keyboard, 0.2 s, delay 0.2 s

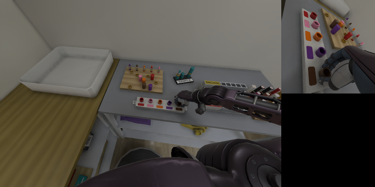R 218 496 281, -2 100 0, -67 -1 74, 17, tips 12 23 104, 20 52 105, 5 53 105, -9 35 47, -18 35 43. Head -14 54. Camera 527, 0 81 58, 100 0 0

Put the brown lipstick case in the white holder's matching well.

> z17 thumb 0 -4 0 index 0 6 0 middle 0 5 0 ring 0 -1 3 little 0 -2 2
